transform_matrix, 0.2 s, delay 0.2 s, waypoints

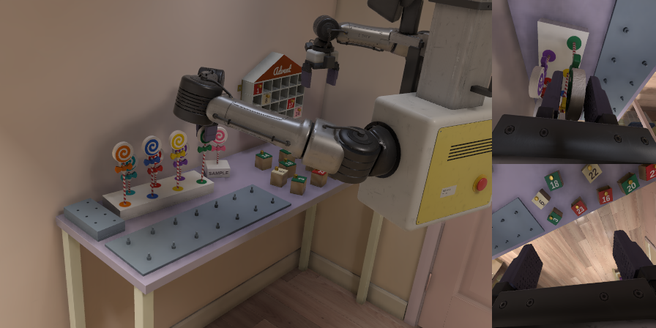R 544 -59 348, 0 0 -100, 0 -100 0, 94. L 583 326 197, 1 4 -100, -98 -20 -2, 30. Base. Camera -728 986 764, 78 -48 -41, -50 -86 7
right matrix: 1.000 0.000 0.000 0.544 0.000 -1.000 0.000 -0.059 0.000 0.000 -1.000 0.348; gripper: 0.094
left matrix: 0.199 -0.980 0.014 0.583 -0.979 -0.198 0.041 0.326 -0.037 -0.021 -0.999 0.197; gripper: 0.030
base: 0.000 0.000 0.000

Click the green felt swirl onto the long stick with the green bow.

right matrix: 1.000 0.000 0.000 0.543 0.000 -1.000 0.000 -0.059 0.000 0.000 -1.000 0.348
left matrix: 0.205 -0.979 0.012 0.583 -0.978 -0.204 0.040 0.326 -0.037 -0.020 -0.999 0.189; gripper: 0.009
